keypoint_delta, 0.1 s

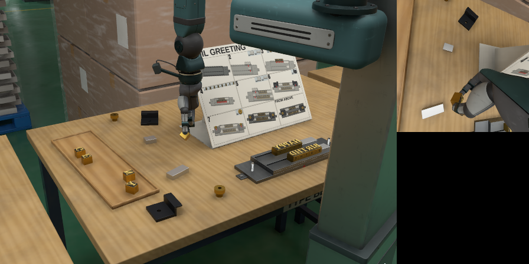R -26 511 1074, -2 76 -64, 11 64 76, 11, tips 15 29 125, 16 65 126, 6 44 66. Base. Camera 1450, 1 43 90, 100 -1 0

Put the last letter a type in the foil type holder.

R570506496454495503467482479t500505499i501494499m500500500 B500500500
